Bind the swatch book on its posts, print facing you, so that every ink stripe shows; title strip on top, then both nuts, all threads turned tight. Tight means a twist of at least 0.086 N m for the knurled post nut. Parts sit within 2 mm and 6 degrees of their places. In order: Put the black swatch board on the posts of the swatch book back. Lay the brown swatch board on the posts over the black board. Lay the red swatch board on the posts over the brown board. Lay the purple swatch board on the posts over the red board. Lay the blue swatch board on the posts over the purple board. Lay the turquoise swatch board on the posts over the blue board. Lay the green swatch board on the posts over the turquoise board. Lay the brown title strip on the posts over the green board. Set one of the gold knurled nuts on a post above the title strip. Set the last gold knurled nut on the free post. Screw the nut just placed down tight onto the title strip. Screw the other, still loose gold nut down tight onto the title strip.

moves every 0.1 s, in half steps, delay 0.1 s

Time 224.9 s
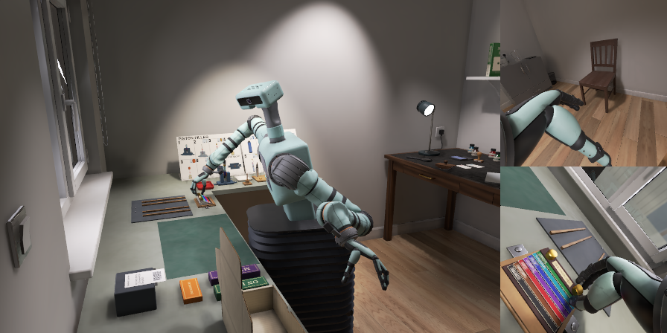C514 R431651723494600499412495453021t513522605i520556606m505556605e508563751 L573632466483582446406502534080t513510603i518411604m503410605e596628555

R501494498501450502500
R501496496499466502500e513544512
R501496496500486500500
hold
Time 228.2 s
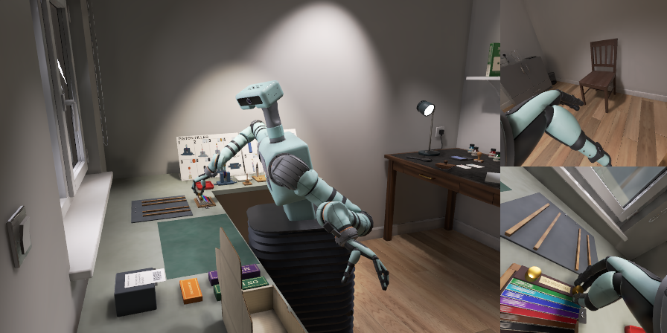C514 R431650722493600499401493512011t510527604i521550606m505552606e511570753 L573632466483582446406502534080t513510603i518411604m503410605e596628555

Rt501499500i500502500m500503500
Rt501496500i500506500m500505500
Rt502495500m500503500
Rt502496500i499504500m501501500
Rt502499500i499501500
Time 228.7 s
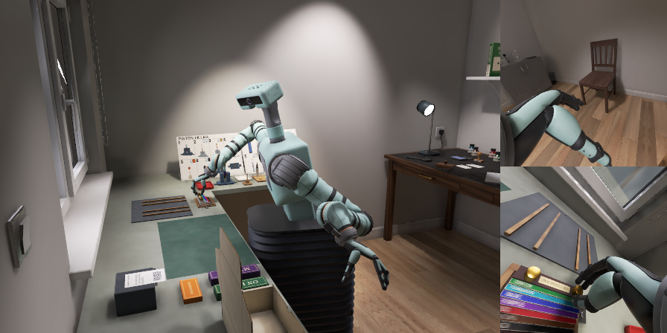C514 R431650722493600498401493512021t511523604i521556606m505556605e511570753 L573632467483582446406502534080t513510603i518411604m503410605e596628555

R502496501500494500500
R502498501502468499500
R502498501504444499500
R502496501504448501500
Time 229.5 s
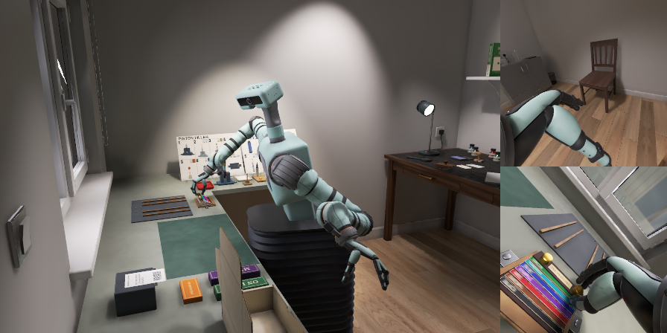C514 R431650722494600498406494466021t513523604i520556606m506556605e509563751 L573632467483582446406502534080t513510603i518411604m503410605e596628555

R501496502504466501500
R502496501504464501500
R501496498502464501500e500520508
R501494496500470500500
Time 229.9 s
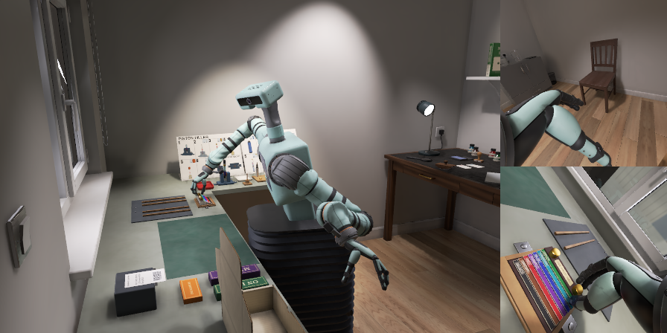C514 R431651723494600499418495443021t513523604i520556606m506556605e508565752 L573632467483582446406502534080t513510603i518411604m503410605e596628555

R501496496499484502500e503516505
hold
hold
Rt500505500i500494500m500494500
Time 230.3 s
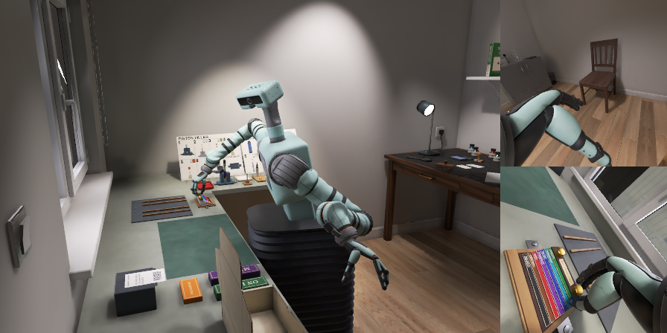C514 R431651722493600499425494434021t513523604i520556606m506556605e508567752 L573631467483582446406502534080t513510603i518411604m503410605e596628555

hold
Rt500505500i500494500m500494500
Ri500493500
Rt500503499i500497499m500497499
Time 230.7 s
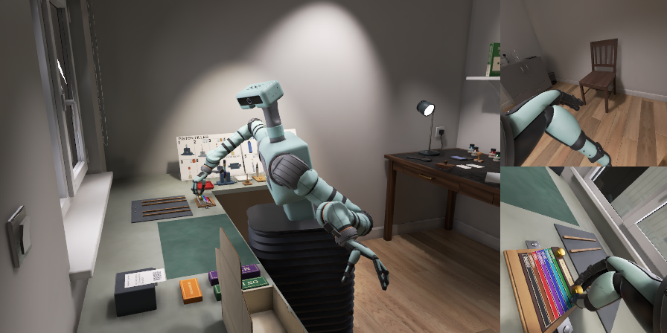C514 R431650722493600498425494434012t513526605i520551606m506551606e508567752 L573632467483582446406502534080t513510603i518411604m503410605e596628555

R502496499t501512496i499494497m499494497
Rt502519493i498491496m499491495
Rt502516494i498493497m499493496
R502496501500510500500t502515495i498492497m500492497
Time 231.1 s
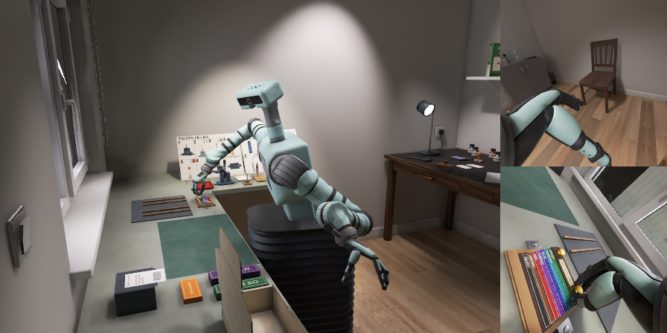C514 R431650722493600499425494434009t512528604i520550605m505550605e508567752 L573632467483582446406502534080t513510603i518411604m503410605e596628555

R502496501499532498500m500493497e498474491
R502496501499542498500
R501498498498538499500t503515495i498490497m500491496
R501498498498532501500t503517493i498490496m500490495
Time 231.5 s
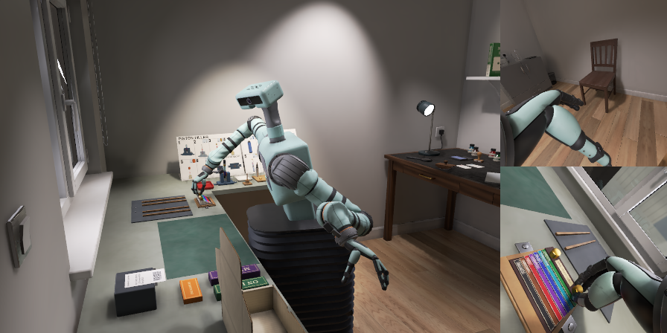C514 R431650722494600499413495450009t512529604i520550605m505550605e508563751 L573632466483582446406502534080t513510603i518411604m503410605e596628555

R502496499496530501500t503515495i499491497m500491496
R502496501496536499500t504518494m499489496
R501496502498540499500t505516495i499493498m499490496e516520511
R500496500499540502500t506517494i498492497m499488495
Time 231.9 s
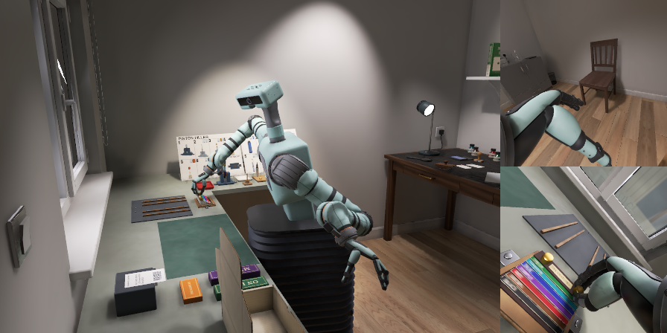C514 R431651722494600498404494474008t510529604i521548605m506551606e509563751 L573631467483582446406502534080t513510603i518411604m503410605e596628555

R500496500498538501500t507519492i497490496m499487493
R500496500498532499500t507514495i497493497m499490495
R501496498498526499500t508515495i497492497e492500498
R502496499500516500500t508516494
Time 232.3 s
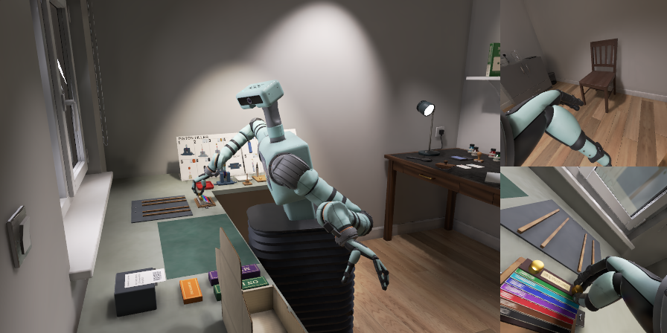C514 R431651722494600498400494501008t509529604i521549605m506550605e510567752 L573632467483582446406502534080t513510603i518411604m503410605e596628555

R502496499500506500500t508518493i498489496
Rt509520492i498488495m499491496
Rt509521492i497487495
Rt507515495i497490497m499493497
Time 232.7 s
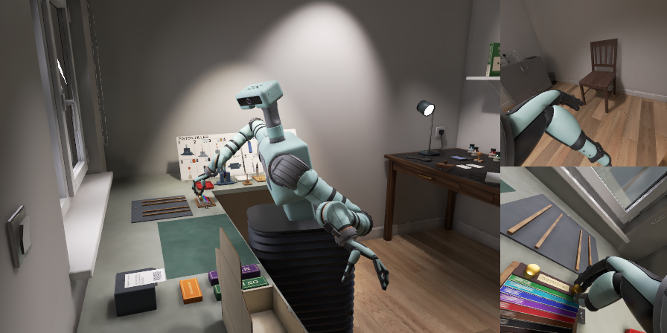C514 R431650722493600498401493509007t510529604i521550606m506548605e510566752 L573631467483582446406502534080t513510603i518411604m503410605e596628555

Rt502505499i499497499m500498499
Rt500499500i501500500m500501500
Rt500499500i500501500m500502500
Rt500498500i500502500m500502500
Rt501498500i500502500m500502500
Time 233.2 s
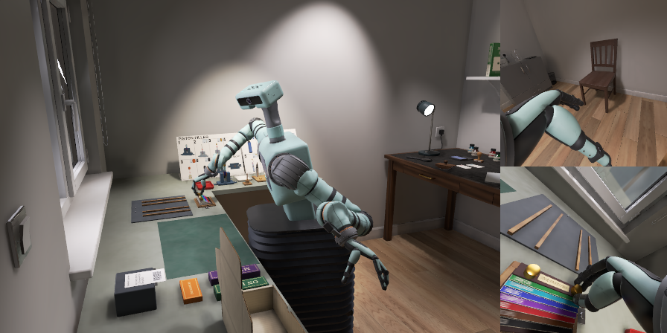C514 R431650722493600498401494509013t509527604i521552606m506551605e510566752 L573632467483582446406502534080t513510603i518411604m503410605e596628555

Rt501495500i500505499m500505500
Rt502495500i499504499m500506499
Rt502497501m500504500
Rt502499500i499501500m500501500
R502498499500496500500
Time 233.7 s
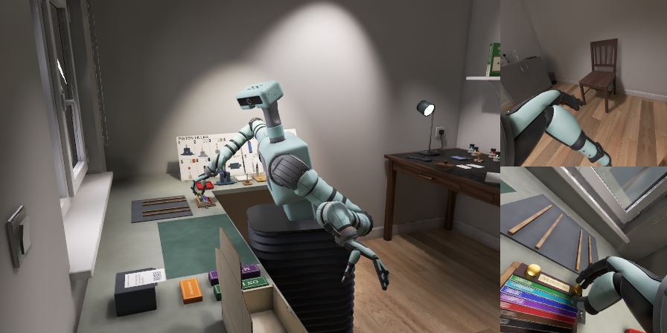C514 R431650722493600498401494509021t511522604i520556605m506556605e510566752 L573632467483582446406502534080t513510603i518411604m503410605e596628555

R502498499502470501500
R502496499504446501500t501500500
R502496501504450501500
R500496500502462501500
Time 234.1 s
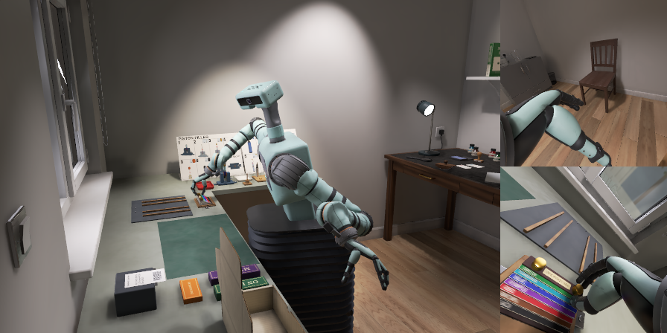C514 R431651722494600499402494482021t512522604i520557605m506556605e510565752 L573632467483582446406502534080t513510603i518411604m503410605e596628555

R501496498502468501500
R501496498502470501500
R500498500502468501500
R500496500504464501500
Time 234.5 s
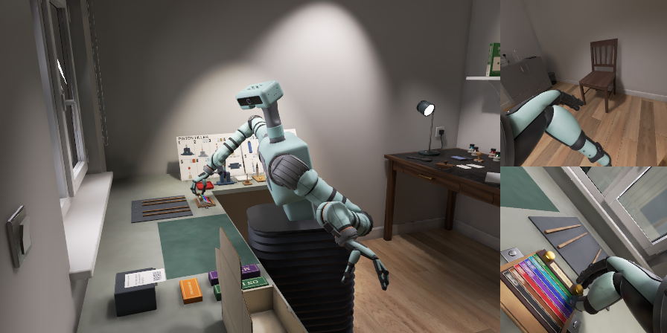C514 R431650722494600498408494461021t513522604i520557605m506556605e509563751 L573632466483582446406502534080t513510603i518411604m503410605e596628555

R501496498504462501500e496508505
R502496499502464501500
R501494498500474500500
R501496498
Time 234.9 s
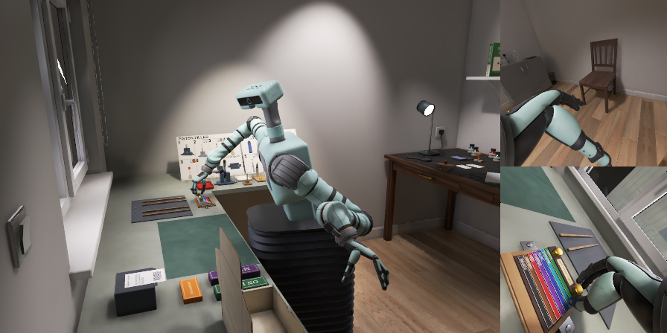C514 R431650722494600499422494438021t513522604i520557605m506556605e507564751 L573632467483582446406502534080t513510603i518411604m503410605e596628555

hold
Rt500501500i500499500m500499500
R502496499t500504500i500495500m500496500
hold
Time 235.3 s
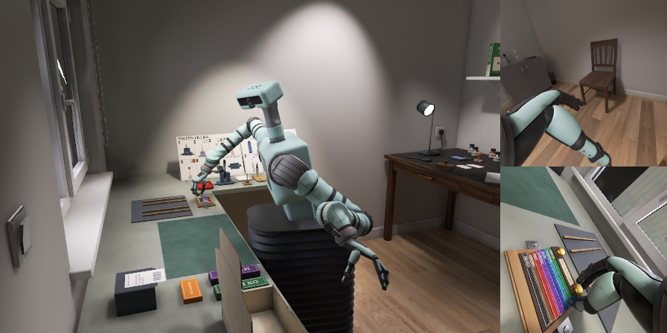C514 R431650722494600499425494434021t513522604i520556605m506556605e507565751 L573632467483582446406502534080t513510603i518411604m503410605e596628555

Rt500504500i500495500m500496500
Rt500504500i500495500m500495500
Ri500497500m500498500
Rt500505499i499497499m499498499
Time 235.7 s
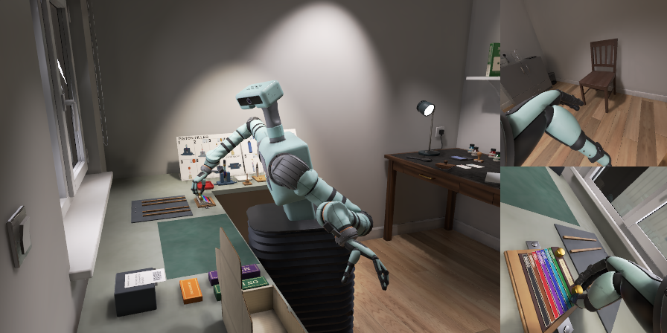C514 R431650722494600499425494434012t513526605i520551606m506551606e507565751 L573632467483582446406502534080t513510603i518411604m503410605e596628555

Rt501515495i498493497m499494497
Rt503523490i498489495m499490495
R502496501500518500500m499490495
R502496501498538499500t503523490i498487495m499489495
R502498499498540499500t503521491
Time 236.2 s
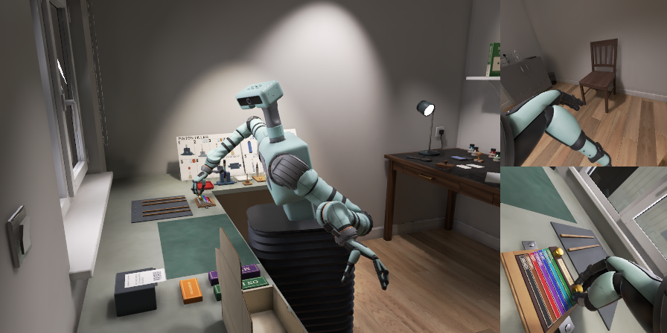C514 R431651723494600499419495442008t512530603i520551605m505550605e507564751 L573631467483582446406502534080t513510603i518411604m503410605e596628555

R501496496498534501500
R501496496498532501500
R502496499498532499500
R502496501496536499500t508521491e512514508
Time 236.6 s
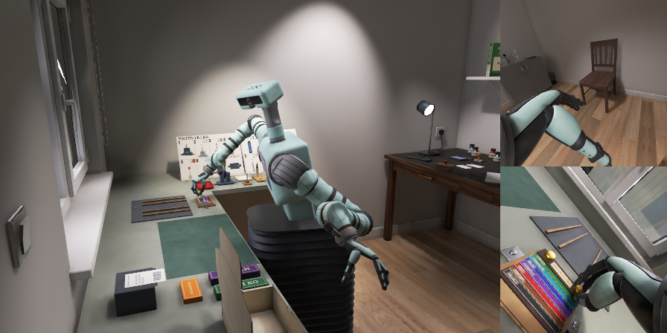C514 R431651722494600499405494469007t508530603i520549605m504550605e509562751 L573631467483582446406502534080t513510603i518411604m503410605e596628555

R500496500498538499500
R500496500498536501500
R500496500498534501500t508518492i498490496m501490495
R500496500498530499500t509519493i497489496
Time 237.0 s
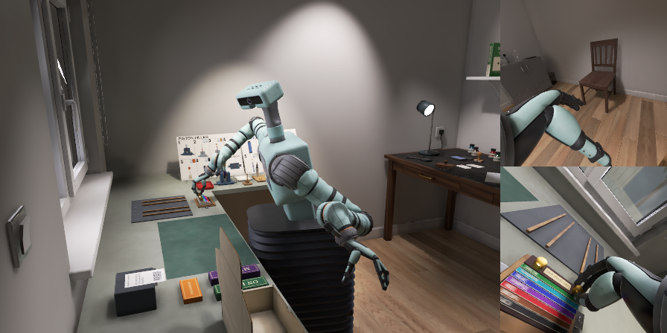C514 R431650722493600498401493492007t509530603i521549605m504550605e510565752 L573632467483582446406502534080t513510603i518411604m503410605e596628555

R500496500498522499500t509519492i497488495
Rt510520492
Rt510521491i497486495m499491496
Ri497486494
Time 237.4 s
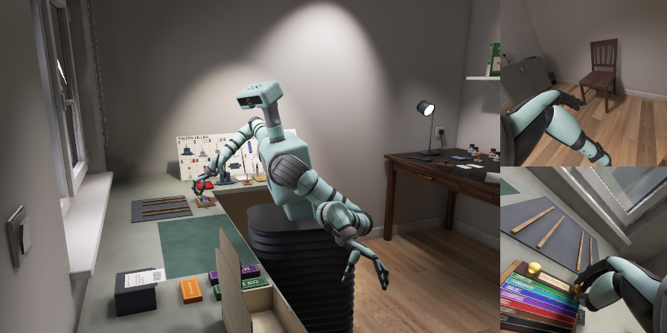C514 R431650722493600498400493505007t509530603i521550605m505549604e509565752 L573632467483582446406502534080t513510603i518411604m503410605e596628555

Rt510521491i496485494
Rt505511496i498492497m500497498
Rt499500500i500499500m501502501
Rt500499500i501500500m501503501
Rt500498500i500501500m501503501
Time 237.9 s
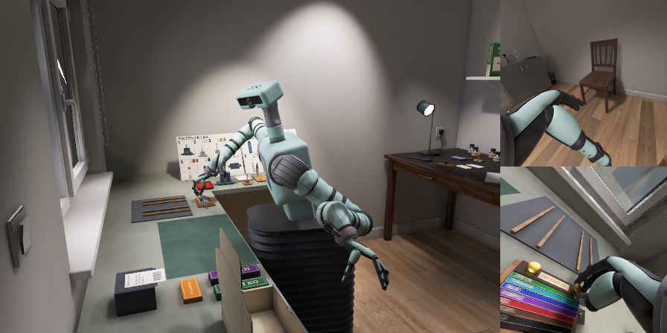C514 R431650723493600498400493505008t509529603i522552606m505548604e509565752 L573631467483582446406502534080t513510603i518411604m503410605e596628555

Rt501498500i499502500m500503500
Rt501497500i499503500m500503500
Rt502495501i499505500m500506500
Rt503495501i500503500
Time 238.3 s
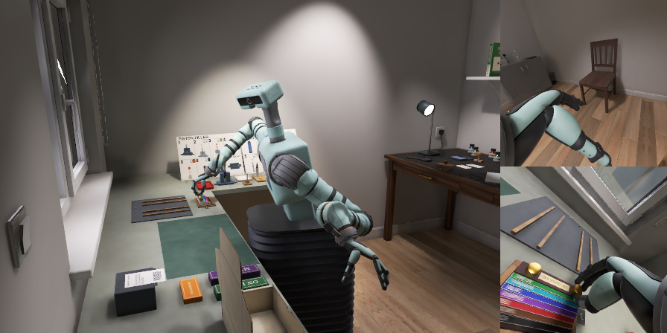C514 R431650722493600498400493505013t509527603i521554606m505551605e509565752 L573632467483582446406502534080t513510603i518411604m503410605e596628555

hold
Ri500500499
R501492498t501495500i499504499m500505500
R502484499t501490500i499510500m500510501
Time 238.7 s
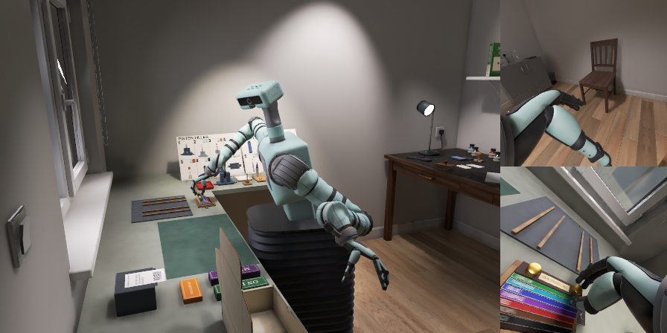C514 R431650722493600498400493505021t512522604i521556606m505556605e509565752 L573632467483582446406502534080t513510603i518411604m503410605e596628555

R502470501504496499500t501487500i500514500m500513500
R503456503511490499500m500510500
R509444513515484500500t500494500
R514436529517480499500i500502500
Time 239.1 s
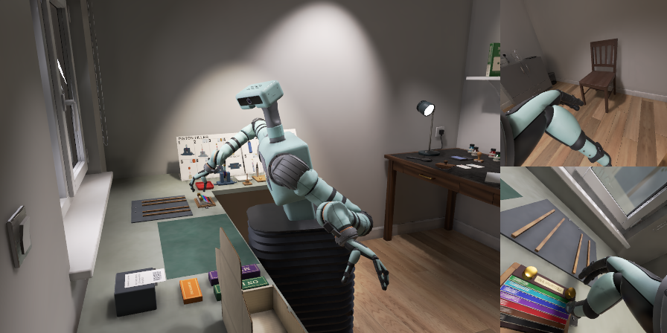C514 R431645723494600502400494501045t513511604i520569605m505568605e514567753 L573632467483582446406502534080t513510603i518411604m503410605e596628555

R517432540518478497500
R519434541518478497500e555524505
R519442537517480499500
R514450531517482499500
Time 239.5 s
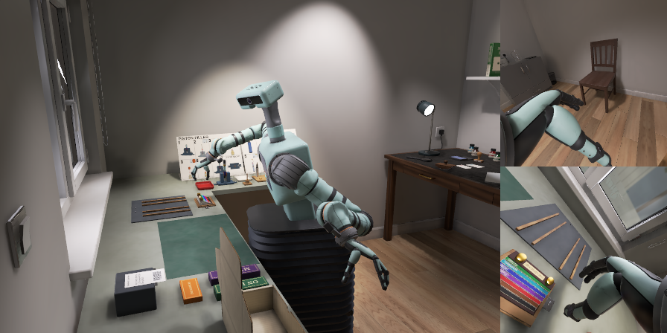C514 R435629732494599515402496482050t513508604i520571605m505570605e529573755 L573631467483582446406502534080t513510603i518411604m503410605e596628555

R510460524515486498500
R508472517511488499500
R505482510509490498500e506510500
hold
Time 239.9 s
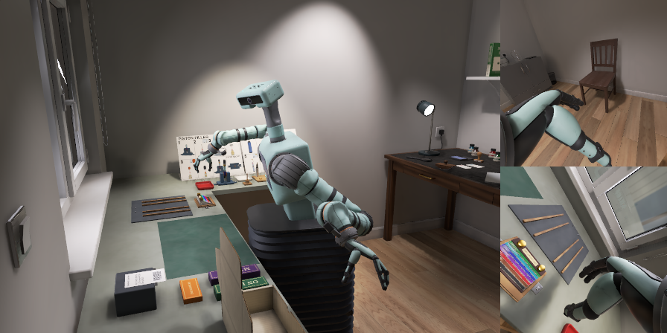C514 R437622737492597523404499472050t512508604i520571605m505570605e532574755 L573632467483582446406502534080t513510603i518411604m503410605e596628555

hold
hold
hold
hold
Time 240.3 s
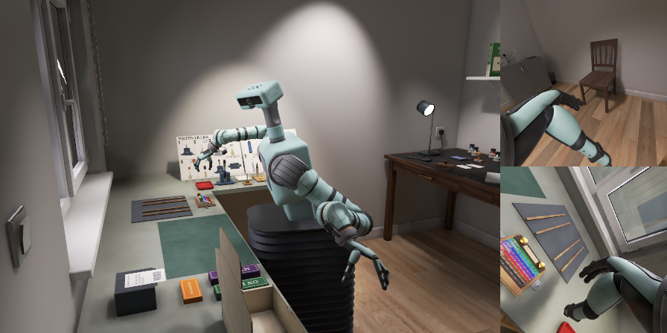C514 R437621737492596525405500470050t512508604i520571605m505570605e532575755 L573631467483582446406502534080t513510603i518411604m503410605e596628555

hold
hold
hold
hold
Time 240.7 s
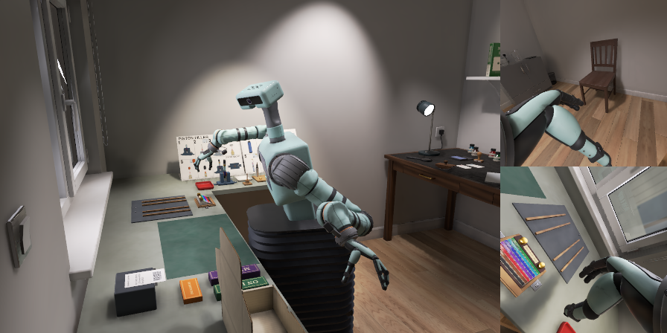C514 R437621737492596525404500470050t512508604i520571605m505570605e532575755 L573632467483582446406502534080t513510603i518411604m503410605e596628555

hold
hold
hold
hold
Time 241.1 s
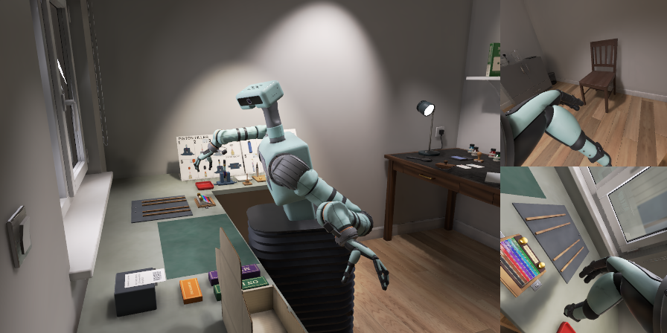C514 R437621737492596525404500470050t512508604i520571605m505570605e532575755 L573632467483582446406502534080t513510603i518411604m503410605e596628555

done
